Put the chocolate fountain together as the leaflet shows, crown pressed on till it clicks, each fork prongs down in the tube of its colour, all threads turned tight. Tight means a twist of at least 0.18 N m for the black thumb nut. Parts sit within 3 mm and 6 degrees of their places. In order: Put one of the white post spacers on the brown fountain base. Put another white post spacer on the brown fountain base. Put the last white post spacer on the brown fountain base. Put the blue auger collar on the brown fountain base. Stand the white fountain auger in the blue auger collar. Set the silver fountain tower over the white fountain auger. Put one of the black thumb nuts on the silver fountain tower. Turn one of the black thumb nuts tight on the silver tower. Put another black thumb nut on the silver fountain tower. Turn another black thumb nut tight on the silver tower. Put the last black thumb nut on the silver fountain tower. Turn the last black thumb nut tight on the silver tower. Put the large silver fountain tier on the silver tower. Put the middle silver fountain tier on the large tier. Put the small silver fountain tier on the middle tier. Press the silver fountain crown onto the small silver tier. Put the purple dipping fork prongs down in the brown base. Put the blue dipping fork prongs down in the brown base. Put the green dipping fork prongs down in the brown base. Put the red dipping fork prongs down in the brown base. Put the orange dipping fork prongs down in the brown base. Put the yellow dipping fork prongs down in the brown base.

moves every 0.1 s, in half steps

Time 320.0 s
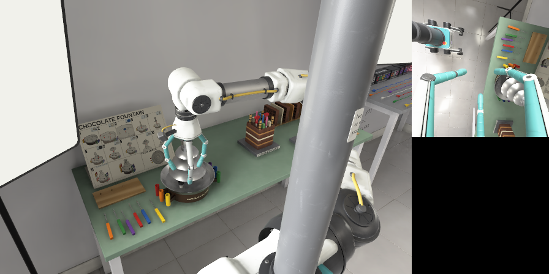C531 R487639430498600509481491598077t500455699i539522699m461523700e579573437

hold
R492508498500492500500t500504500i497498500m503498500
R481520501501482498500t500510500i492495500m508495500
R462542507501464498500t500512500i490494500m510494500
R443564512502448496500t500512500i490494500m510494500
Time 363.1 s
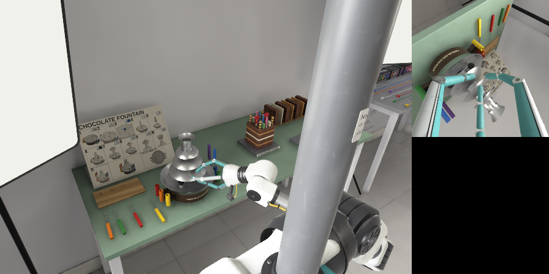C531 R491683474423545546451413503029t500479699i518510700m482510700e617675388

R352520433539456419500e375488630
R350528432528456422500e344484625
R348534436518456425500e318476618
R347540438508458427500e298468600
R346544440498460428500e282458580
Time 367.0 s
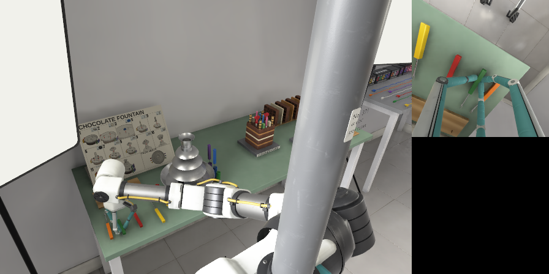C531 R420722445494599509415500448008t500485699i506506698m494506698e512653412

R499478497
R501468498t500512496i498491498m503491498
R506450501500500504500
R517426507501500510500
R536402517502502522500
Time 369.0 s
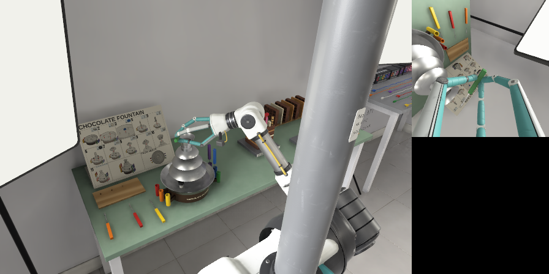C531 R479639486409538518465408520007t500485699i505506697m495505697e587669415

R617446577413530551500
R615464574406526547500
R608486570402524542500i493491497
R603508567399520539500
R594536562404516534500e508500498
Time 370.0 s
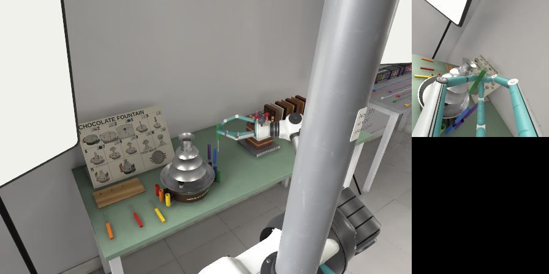C531 R517652512402510517517493598007t500485699i505506698m495506697e591672411

R511604506485502503500
R504574500
R501542498
hold
hold
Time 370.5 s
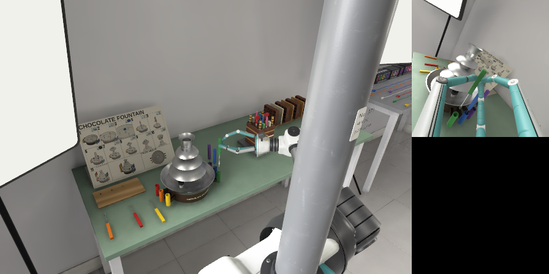C531 R519668513402510517518500598007t500486699i505506698m494506697e590675408

hold
hold
hold
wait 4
R500508496
R500520496501500503500
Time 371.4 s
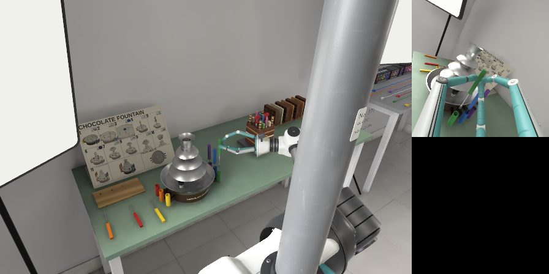C531 R519669513402510518518499598007t500486699i505506698m494506697e590675408

R498536495
R497546496
R496554495
R493556496
R490554497501500498500
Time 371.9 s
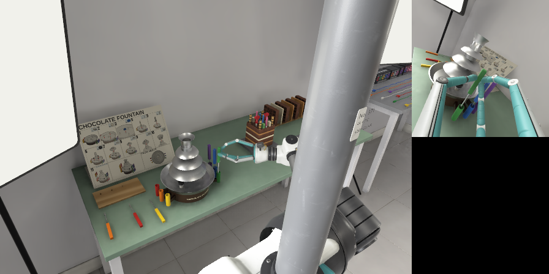C531 R518680513402509518518500598007t500486699i505506698m494506697e588677407

R491550500i493492497m508493497
R494542499499500497500
R497532496
R498518495
R498506495501502498500
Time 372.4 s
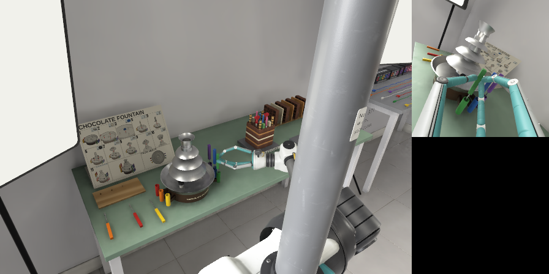C531 R518688513402510517518499598007t500486699i505506698m495506698e586677407

Rt500510497i494494496m505494497
Rt500509498i494494497
Ri495494497m504495498
Rt500510497i493494497m505494497
Ri494494497
Rt500509497i495495498m503495498
Rt500508498i496495498
hold
Rt500504499i498497499m502497499
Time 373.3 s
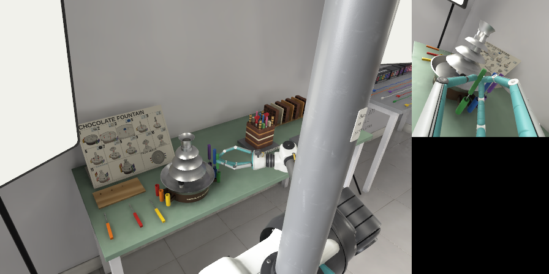C531 R518688513402510518518499598008t500485699i506506698m495506697e586677407

Rt500500499i499500500m501500500
Rt500499500i501500500m499500500
Rt500499500i501501500m498501500
R499498497t500498500i502501500m497501500
Rt500498500i502501500m497501500
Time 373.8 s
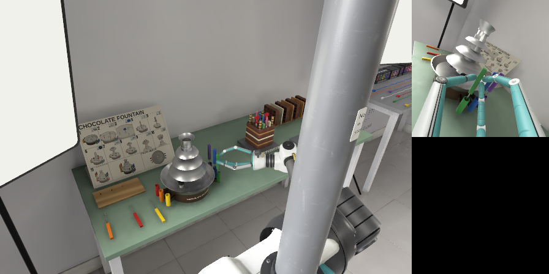C531 R518689513402510518518499598013t500482699i508507698m493507698e586677407

Rt500493500i509504501m491504501
Rt500495500i510504501m490504501
Rt500497500
Ri504501500m495501501
Ri502500500
hold
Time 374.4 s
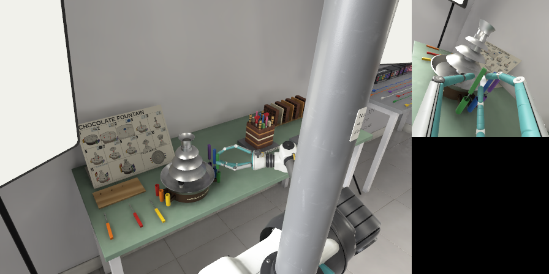C531 R517689513402510518518499598032t500477699i519511699m481511699e586677407

R507496495
R519494494
R530492491
R534492491
R535492482504498497500t500502500i498498500m502498500
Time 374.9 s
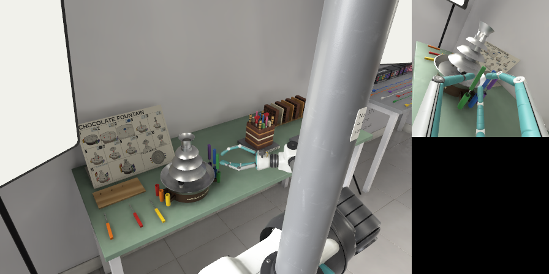C531 R522688513402510518518499598032t500477699i519511699m481511699e589677406

R535490469508498493500t500506498i493495498m507495498
R523490444521496482500t500502500i498499500m502499500
R502490417538494468500i502501501m498501501
R470488391555488453500t500498501
R440490372567480439500
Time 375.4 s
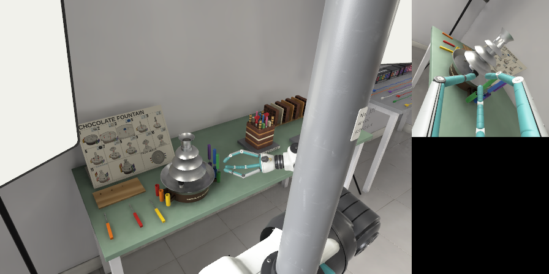C531 R524688498406527518511472595028t500480699i518510700m482510700e597682395

R413490367574472431500
R395492370575462429500
R382494382572454430500e518490505
R372500392569448431500e497478544
R361504404563442430500e470470577
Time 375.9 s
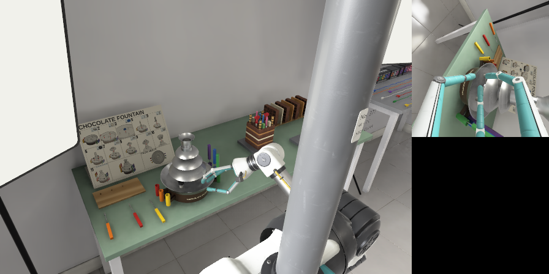C531 R501691472425564517459435563029t500480699i518510700m482510700e603683389

R353506414559436429500e437460604
R348512424551430430500e396454621
R341518432546426432500e357450621
R335524443539424432500e326444611
R332528452531422435500e302434593
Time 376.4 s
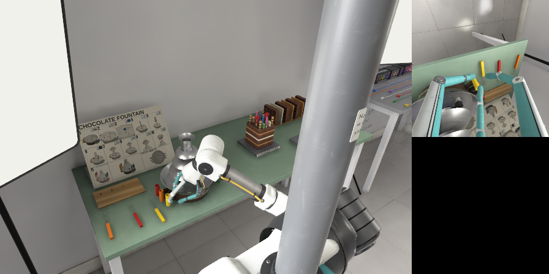C531 R470696458458590513410457505029t500479699i518510700m482510700e579674413

R331534463524422438500
R332542475516422441500
R348552483511430449500
R372560492507444458500
R411560497504460472500
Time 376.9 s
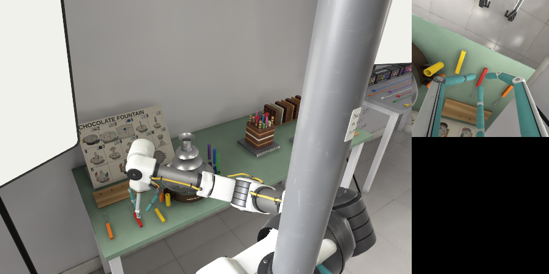C531 R439708453491599509411496455029t500479699i518510700m482510700e535657422

R448550499501476485500
R477536501
hold
hold
hold
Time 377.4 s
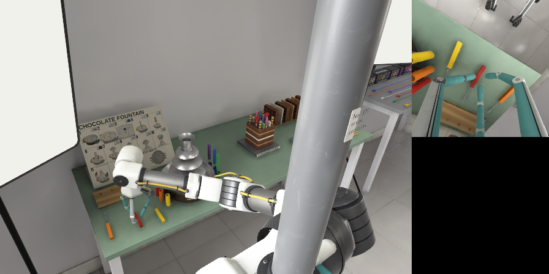C531 R435714454495599508415500448029t500479699i518510700m482510700e525654420

hold
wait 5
R500504496
R502512496501500498500
R502524496501498498500
R501528498
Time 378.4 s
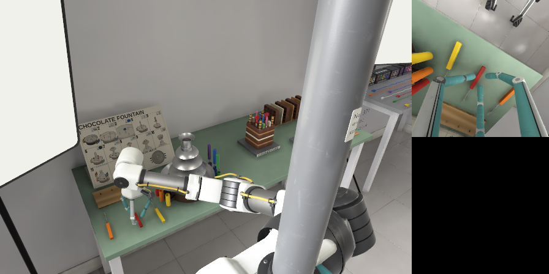C531 R435716454495599509415500448029t500479699i518510700m482510700e525655419

R501528498
R501522498t500502500i497498500m503498500
R501514498t500505500i495497500m505497500
R499508497i495497500m505497500
Rt500505500i495498500m505498500
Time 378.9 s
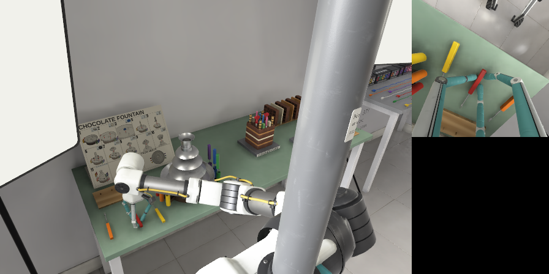C531 R435721454495600509415500447020t500484699i514508700m486508700e526656418

Rt500502500i496498499m504498499
Rt500506498i492495497m508495497
Rt500510496i488492494m512492494
Rt500511496
Rt500512496i492492497m508492497
